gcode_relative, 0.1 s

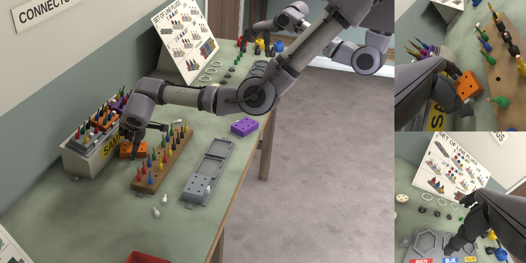R 514 -233 142, 23 0 -97, 97 -10 23, 96, tips 15 -12 123, 26 105 124, 5 106 125, -16 106 122, -40 102 103. L 576 436 27, 19 16 -97, -64 77 0, 79, tips 15 0 125, 25 -94 126, 5 -93 125, -11 -40 66, -27 -38 60. Base. Camera -176 1173 786, 47 -68 -56, -82 -57 0

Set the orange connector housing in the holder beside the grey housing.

T2 G91 G1 X0.2 Y-0.3 Z-0.5
